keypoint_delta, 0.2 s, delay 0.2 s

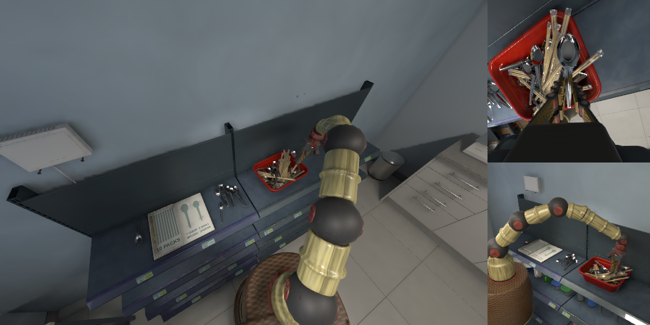R 358 795 712, -21 98 1, 97 20 12, 14. Base. Camera 957, 0 75 66, 100 0 0

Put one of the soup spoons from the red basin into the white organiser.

R394456476556513496544499501 B500500500
